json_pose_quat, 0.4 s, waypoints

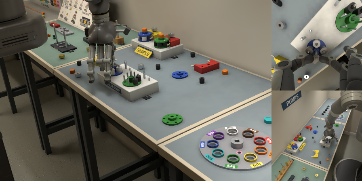R 410 85 63, 0 0 -100, -73 -68 0, 14, tips 0 -20 158, 30 95 176, 0 16 160, -30 95 176. Base. Camera -175 -1113 602, 45 78 -44, 84 -54 -10
{"arm": {"position": [0.410, 0.085, 0.063], "rotation": [0.001, 0.918, -0.397, 0.002], "gripper": 0.014, "thumb": [0.000, -0.020, 0.158], "index": [0.030, 0.095, 0.176], "middle": [0.000, 0.016, 0.160], "ring": [-0.030, 0.095, 0.176]}, "base": [0.000, 0.000, 0.000]}

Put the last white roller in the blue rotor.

{"arm": {"position": [0.410, 0.086, 0.063], "gripper": 0.021, "thumb": [0.000, -0.025, 0.158], "middle": [0.000, 0.019, 0.160]}}
